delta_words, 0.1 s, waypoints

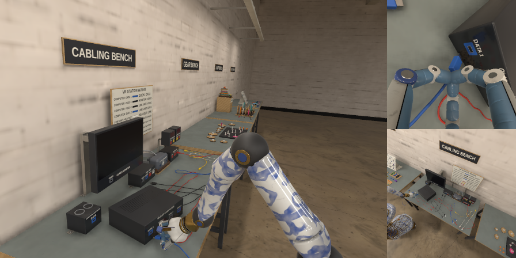R -85 659 812, -58 70 41, 17 -39 90, 0, tips 0 -7 133, 4 2 133, -6 6 134. Base. Camera 702, 1 24 97, 100 -6 0

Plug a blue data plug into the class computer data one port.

R left 2 near 3 tipaway 8 cw 4 tipleft 9 open 11t500516487i480488480m520486478 B500500500
